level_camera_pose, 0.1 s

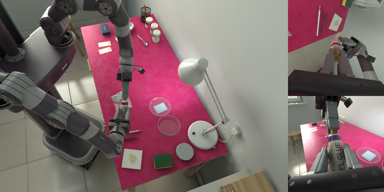R -73 929 484, 15 21 97, 98 -13 -12, 41. L -69 895 551, -3 58 -81, 20 -79 -58, 14. Camera 1113, 3 85 52, 100 -3 0
R482732371515521597598487488041 L483724388497558419520421442014

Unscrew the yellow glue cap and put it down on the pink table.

R482732371515521597598487488039 L483724388497558419561437453000
